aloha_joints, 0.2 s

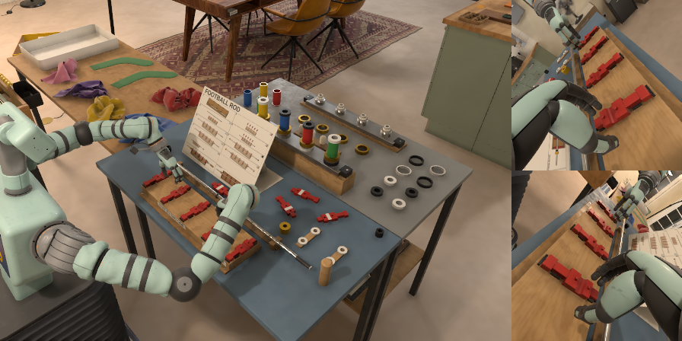R joints 52 59 -10 84 138 -120 -14, 532 -320 85, 1 0 -100, 15 99 0, 43, tips 13 12 105, 18 67 105, 4 67 106. L joints 82 36 -50 90 109 -84 10, 529 -18 85, 2 1 -100, -19 98 1, 43, tips 13 -12 104, 18 -67 105, 3 -67 105. Torso joints 192. Base. Camera -57 -1079 1089, 53 56 -64, 73 -69 0
[1.425, 0.634, -0.871, 1.576, 1.904, -1.470, 0.180, 0.53, 0.013, -0.012, 0.104, 0.018, -0.067, 0.105, 0.003, -0.067, 0.105, 0.909, 1.037, -0.175, 1.464, 2.403, -2.097, -0.251, 0.53, 0.013, 0.012, 0.105, 0.018, 0.067, 0.105, 0.004, 0.067, 0.106, 0.192, 0.000, 0.000, 0.000]

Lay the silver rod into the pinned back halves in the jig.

[1.417, 0.707, -0.868, 1.622, 1.845, -1.438, 0.313, 0.53, 0.013, -0.012, 0.104, 0.018, -0.067, 0.105, 0.004, -0.068, 0.105, 0.905, 1.066, -0.144, 1.427, 2.326, -2.032, -0.201, 0.54, 0.013, 0.012, 0.105, 0.018, 0.067, 0.105, 0.004, 0.068, 0.106, 0.192, 0.000, 0.000, 0.000]
